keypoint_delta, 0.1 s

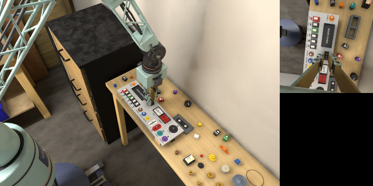R 40 881 670, 0 100 0, 82 0 58, 16. Base. Camera 947, -2 78 63, 100 2 0

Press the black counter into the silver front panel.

R501505500504500504492500496 B500500500
